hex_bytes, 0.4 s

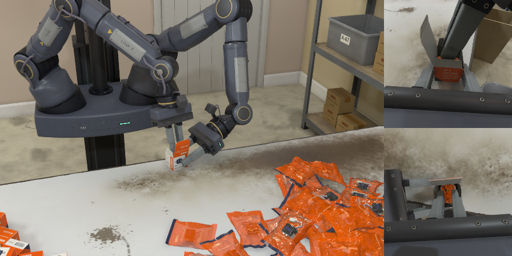R -42 664 1153, 14 96 -23, -85 0 -53, 13. L -31 703 1161, -78 40 -48, -53 0 85, 46. Camera 727, 0 46 89, 100 0 0

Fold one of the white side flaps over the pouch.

84480675980080080084B800800800800800800974
